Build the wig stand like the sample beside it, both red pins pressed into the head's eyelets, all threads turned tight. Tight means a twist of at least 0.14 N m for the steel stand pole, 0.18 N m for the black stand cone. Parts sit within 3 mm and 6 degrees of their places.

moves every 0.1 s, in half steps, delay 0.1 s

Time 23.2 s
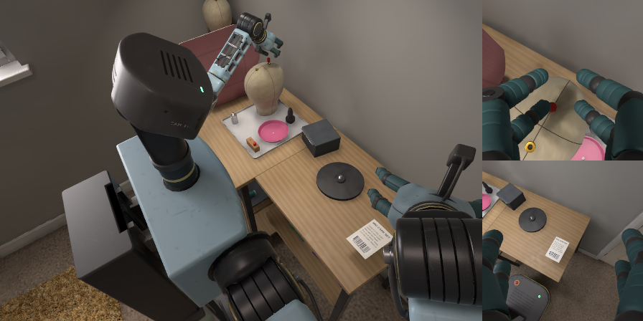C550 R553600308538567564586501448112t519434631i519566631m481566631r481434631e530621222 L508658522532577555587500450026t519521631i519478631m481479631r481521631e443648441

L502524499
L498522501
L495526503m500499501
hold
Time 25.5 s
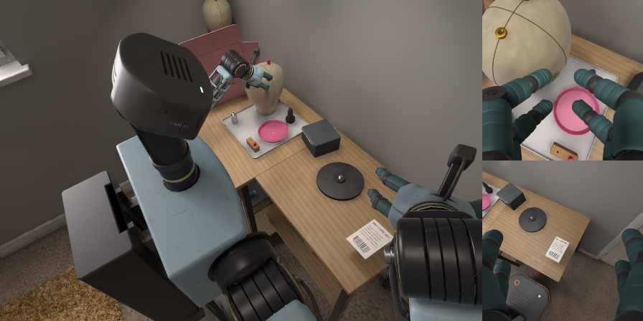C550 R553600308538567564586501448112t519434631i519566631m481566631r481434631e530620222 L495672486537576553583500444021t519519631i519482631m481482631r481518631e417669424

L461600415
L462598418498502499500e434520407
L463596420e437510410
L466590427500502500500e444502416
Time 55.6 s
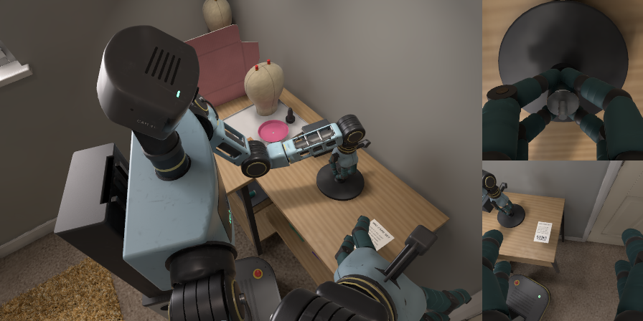C550 R537600284557567548564501423112t519434631i519566631m481566631r481434631e487621211 L559718408500600501528501404000t520505630i519491630m481492630r481508630e484674396

L496500501498640499500i500508497m500507497
L496500501500638500500r500493497
L496500501500638500500i500507497e498490554
L496500501500638500500
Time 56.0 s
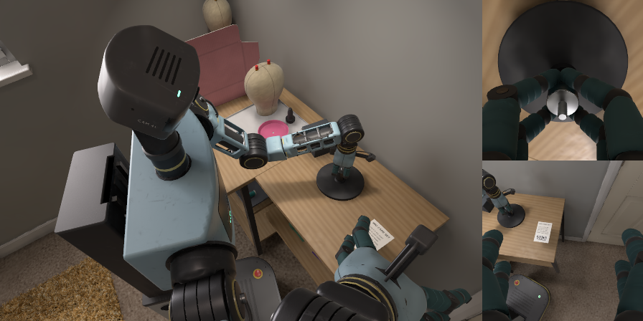C550 R537600284557567548564501423112t519434631i519566631m481566631r481434631e487621211 L559718408500600501449501414000t520505630i519491630m481492630r481508630e483674404

L496500501498640499500m500507497
L498500501498638499500
L498500501499638502500
L498500501499638502500
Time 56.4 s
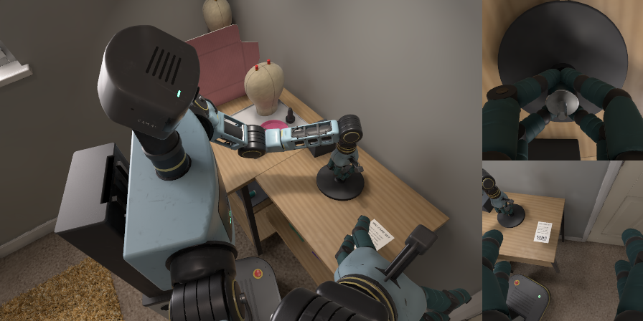C550 R537600284557567548564501423112t519434631i519566631m481566631r481434631e487621211 L559718408501600500402501478000t520505630i519491630m481492630r481508630e482672412

L496500501500640500500
L496500501500640500500
L496500501500640500500
L496500501499638502500
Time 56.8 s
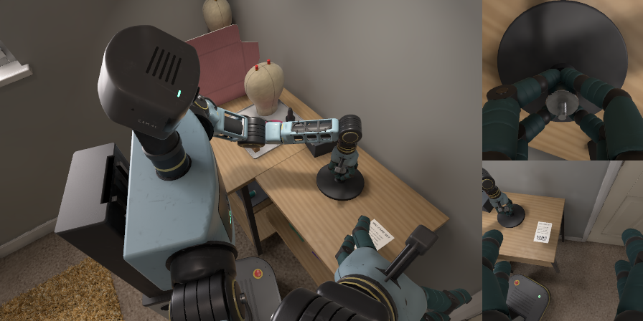C550 R537600284557567548564501423112t519434631i519566631m481566631r481434631e487621211 L559718408501600501418500557000t520505630i519491630m481492630r481508630e483669419

L496500501499638502500
L496500501500638500500
L496500501500638500500
L496500501500640500500
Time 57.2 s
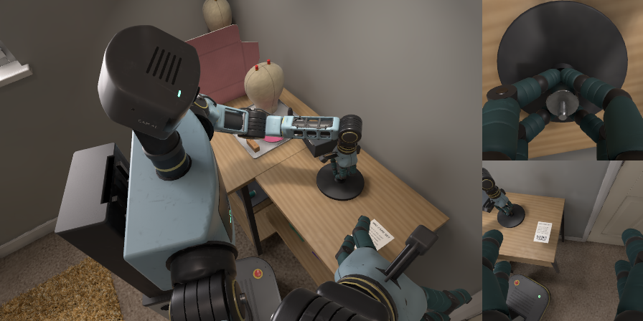C550 R537601284557567548564501423112t519434631i519566631m481566631r481434631e487621211 L559719407500600501485500599000t520505630i519491630m481492630r481508630e484665424

L496500501500640500500
L496500501500636500500
L496500501500616500500
L498500501500590500500
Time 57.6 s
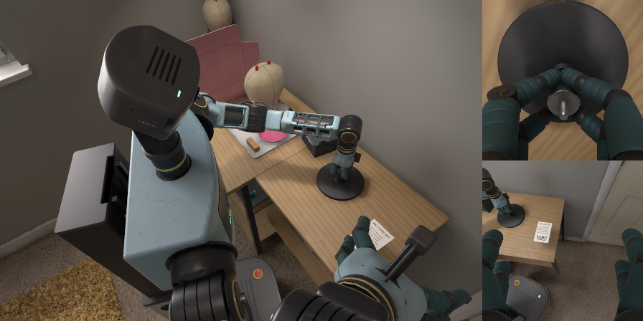C550 R537600284557567548564501423112t519434631i519566631m481566631r481434631e487621211 L559719407500600500562499579000t520505630i519492630m481493630r481509630e485661429

L498500501500556500500
hold
hold
hold
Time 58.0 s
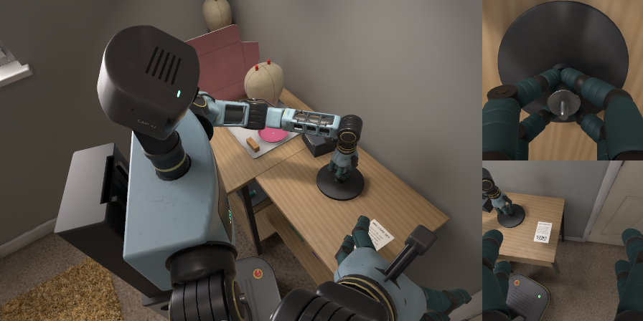C550 R537600284557567548564501423112t519434631i519566631m481566631r481434631e487621211 L559719407500600500584500555000t520505630i519492630m481493630r481509631e485659430

hold
L498498501500500500500
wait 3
L498500501500498500500t499498499i500506498m500505498r500493497
L498500501500496500500t499503500i500501499m500500499r500498499
Lt499509501i500494500m500493500r500506500
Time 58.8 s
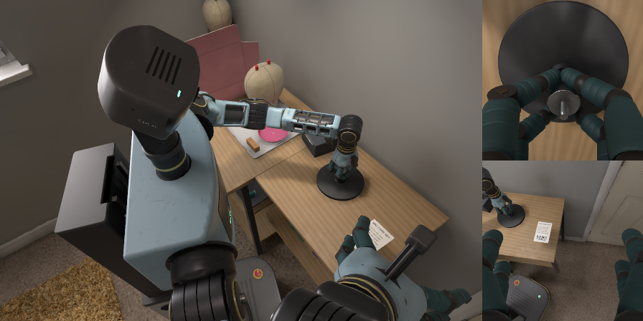C550 R537600284557567548564501423112t519434631i519566631m481566631r481434631e487621211 L559719407500600500584500554000t520505630i519492630m481493630r481509631e485659430

L498500501500496500500t499512501i500490501m500489501r500509500
L499500502500494500500t499512501i500490501m500489501r500509500
L499500502500490500500t499508501r500508501
L499498502501482498500t499502500m500497500r500504500
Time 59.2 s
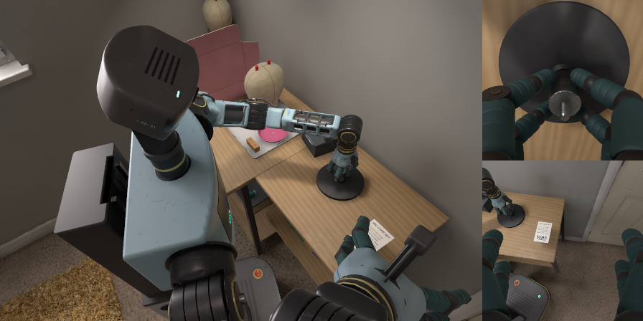C550 R537600284557567548564501423112t519434631i519566631m481566631r481434631e487621211 L558719407500600500583500556016t519517631i519484631m481484631r481516631e485659430

L498498499501470498500i500499500r500500501
L498496499500448500500m500501500r500499500
L498496499500426500500t500499500
L499498502500400500500r500499500
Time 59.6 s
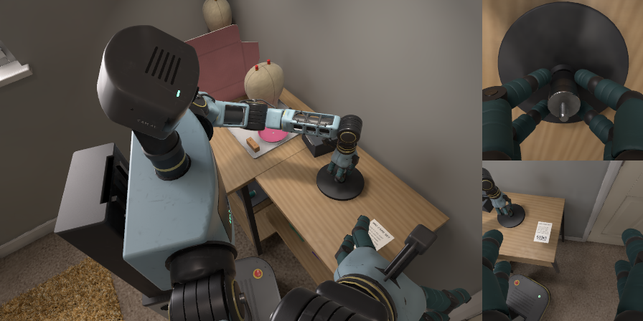C550 R537600284557567548564501423112t519434631i519566631m481566631r481434631e487621211 L559719407500600500573500569021t518519631i519481631m481481631r481519631e485660430

L498498501500382500500
L498500501500370500500
L498498499500366500500
L498500499500366500500
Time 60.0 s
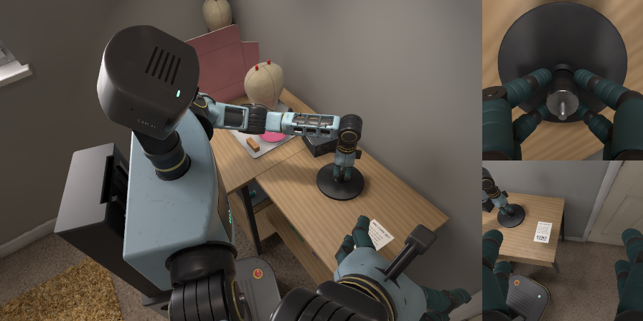C550 R537600284557567548564501423112t519434631i519566631m481566631r481434631e487621211 L559718408500600500517500599021t518518631i519481631m481482631r481518631e484663427

L498498501500366500500
L498500501500366500500
L498500501501366498500
L498500501501366498500
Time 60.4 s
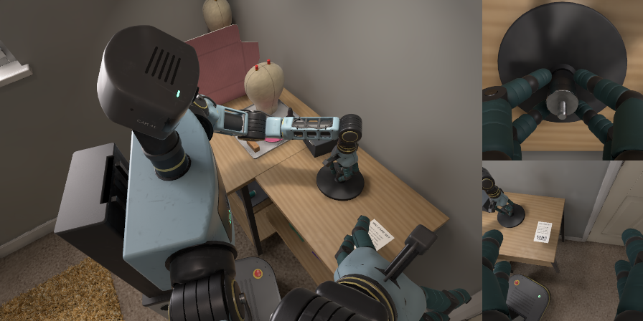C550 R537600284557567548564501423112t519434631i519566631m481566631r481434631e487621211 L559718408500600500442500581021t518518631i519481631m481482631r481518631e484666423

L498498501500366500500
L498498499500366500500
L498500499500366500500
L498500501500366500500
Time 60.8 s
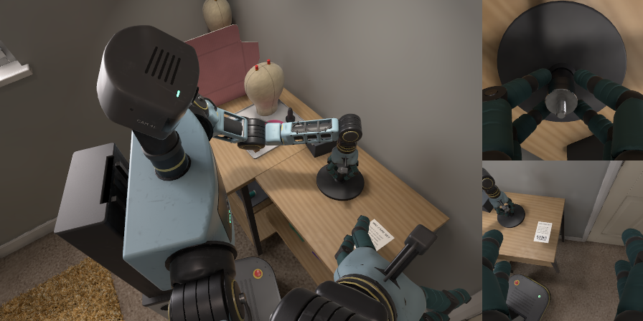C550 R537600284557567548564501423112t519434631i519566631m481566631r481434631e487621211 L559718408500600500401500515021t518518631i519481631m481482631r481518631e483670417

L498500501500366500500
L498500501500366500500
L498500499502366501500
L498500499502366501500
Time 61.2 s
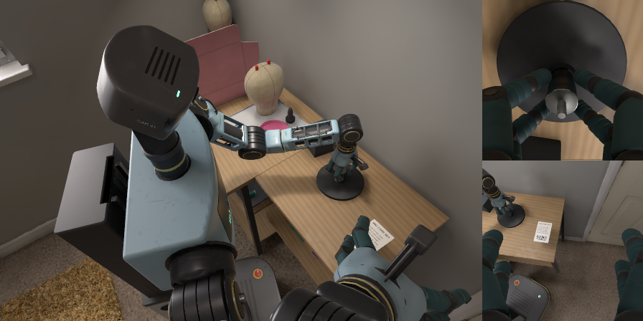C550 R537600284557567548564501423112t519434631i519566631m481566631r481434631e487621211 L559718408500600499420500440021t518518631i519481631m481482631r481518631e483673410

L498500499502366501500
L498498501500366500500
L498498501500366500500
L498498501500366500500
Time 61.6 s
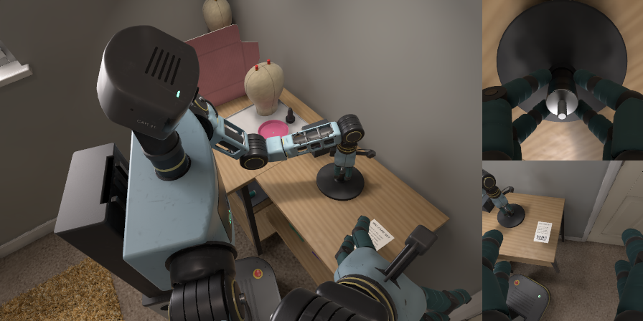C550 R537600284557567548564501423112t519434631i519566631m481566631r481434631e487621211 L559718407500600500487500401021t518518631i519481631m481482631r481518631e483674402

L498500501502370501500
L498500501502388501500
L498500499502412501500
L498500499502446501500
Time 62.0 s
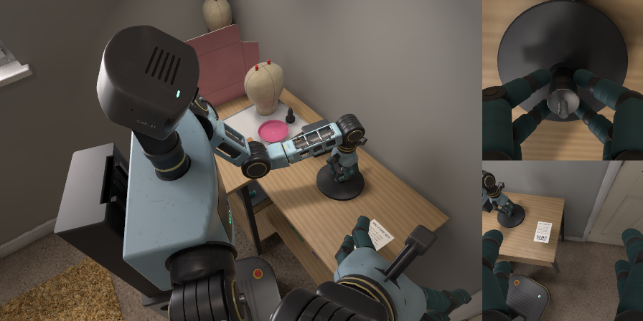C550 R537600284557567548564501423112t519434631i519566631m481566631r481434631e487621211 L559718408500600499559500419021t518518631i519481631m481482631r481518631e484674394

hold
hold
hold
hold
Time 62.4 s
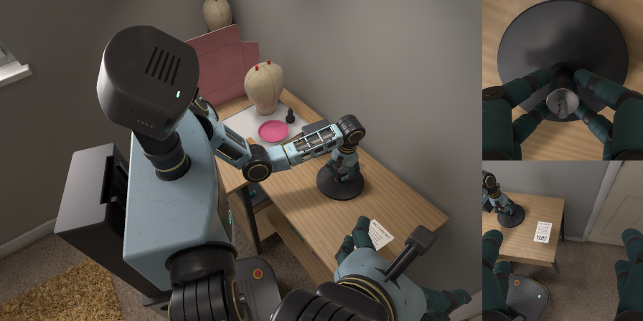C550 R537600284557567548564501423112t519434631i519566631m481566631r481434631e487620211 L559718407500600500576500435021t518518631i519481631m481482631r481518631e485674391

Lt500496500i500505500m500504500r500495500
hold
L498498501501502498500t500496500m500504500r500495500
Lt500496500i500505500m500504500r500495500
L498498501500506500500t500496500i500505500m500504500r500495500
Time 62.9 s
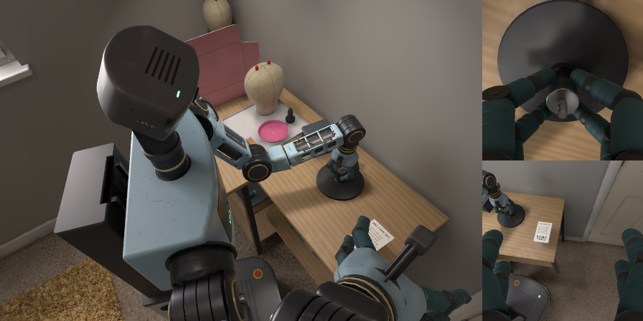C550 R537600284557567548564501423112t519434631i519566631m481566631r481434631e487621211 L559718407500600500576500435013t518515631i519486631m481486631r481514631e485674391

L498500501500508500500t501500500i500505500m500504500r500495500
L498500501498518499500t500501500i500499500m500504500r500495500
L498500501498528499500m500504501r500494500
L498500501500552500500m500505500r500499499
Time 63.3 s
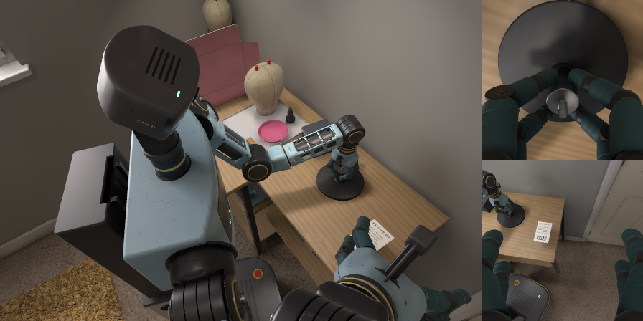C550 R537600284557567548564501423112t519434631i519566631m481566631r481434631e487621211 L559718407500600500573500431010t519514631i519488632m481489631r481510632e484674392

L498500501500574500500m500505500
L498500501500600500500t500497499i500506498m500503498r500494497e496502543
L499500502500618500500t500494498i500512496m500506497r500489496
L499500504500630500500t500494498m500504497
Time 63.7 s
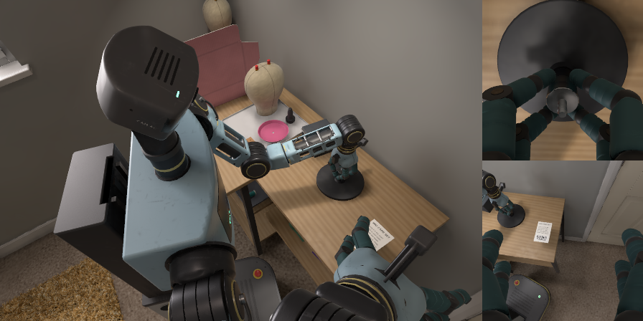C550 R537600284557567548564501423112t519434631i519566631m481566631r481434631e487620211 L559718407500600500541500409012t518514631i519486632m481494631r481509631e484675396

L499498502498634499500m500505497
L499498502498634499500i500508497
L499498502498634499500
L499498502500634500500
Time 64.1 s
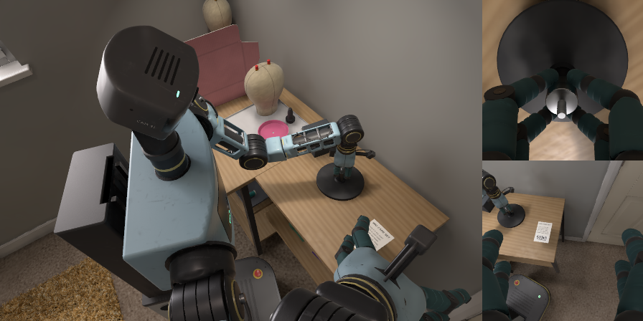C550 R537600284557567548564501423112t519434631i519566631m481566631r481434631e487621211 L559719407500600501466501406007t519512630i519488631m481493630r481506631e483674404

L498498499500634500500
L498498499500634500500
L498498499498634501500
L498498499498634501500
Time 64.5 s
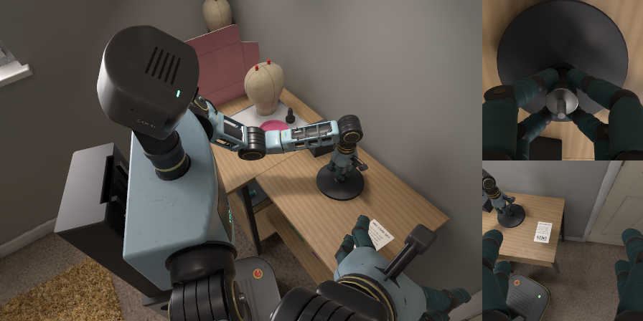C550 R537600284557567548564501423112t519434631i519566631m481566631r481434631e487621211 L559719408500600501409501458007t519511630i519488631m481493630r481506631e482672412

L498498499499634502500
L498498499500634500500
L496498499500634500500
L496498499498634499500
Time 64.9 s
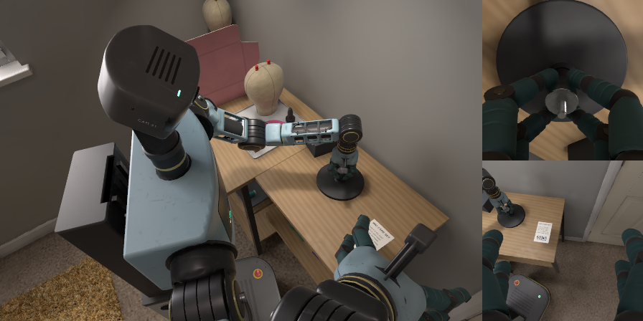C550 R537600284557567548564501423112t519434631i519566631m481566631r481434631e487621211 L559719408500600501406500535007t519511630i519488631m481493630r481506631e483669418

L496498499500634500500
L496498499500634500500
L496498499500634500500
L494498498499634502500t500497499i500509496r500491496
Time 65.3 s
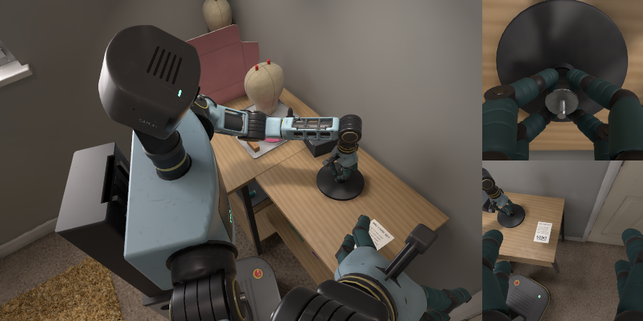C550 R537600284557567548564501423112t519434631i519566631m481566631r481434631e487621211 L559719408501600500459500591007t519511630i519488631m481493630r481506631e484666424

L494498498500630500500
L494498500500614500500
L494498500500590500500
L496498501500556500500
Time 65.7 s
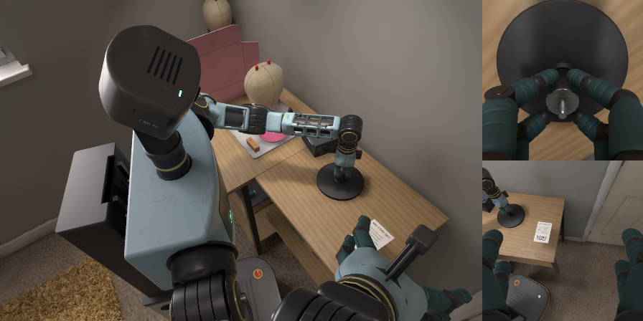C550 R537601284557567548564501423112t519434631i519566631m481566631r481434631e487621211 L559719407500600500534500594006t519511630i519489631m481493630r481506631e484662428

hold
hold
hold
hold
